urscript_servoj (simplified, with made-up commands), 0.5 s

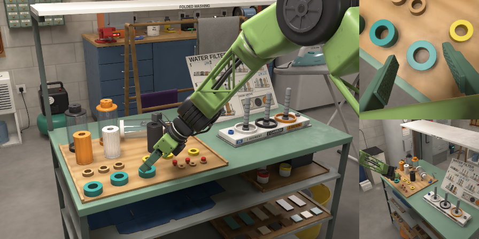R joints -13 45 91 68 25 -96, 1010 314 51, 41 49 -77, 77 -64 0, 72. Torso joints 546. Base. Camera 63 578 592, 86 -33 -38, -36 -93 0
servoj([-0.2246, 0.7912, 1.5909, 1.1828, 0.4354, -1.6773])
rq_move(79)
set_torso([0.546])
set_base([0.000, 0.000, 0.0000])

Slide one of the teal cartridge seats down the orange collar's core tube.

servoj([-0.2299, 0.8230, 1.5776, 1.2217, 0.4260, -1.7153])
set_base([0.000, 0.000, 0.0001])
